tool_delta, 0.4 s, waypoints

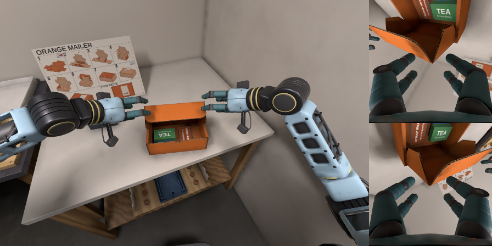R 93 348 397, -63 57 53, -78 -49 -40, 53, tips 18 -34 131, 19 35 131, -19 34 131, -19 -34 131. L -149 347 368, 48 57 67, -85 49 20, 53, tips 18 34 131, 19 -35 131, -19 -34 131, -19 35 131. Base. Head -6 48. Camera 565, 0 75 67, 100 0 0

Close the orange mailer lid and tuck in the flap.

R494483493500500500486t500507499i500488499m500489499r500511498 L494494499495500492499t500500500i500500500m500500500r500501500 B500500500 E500500
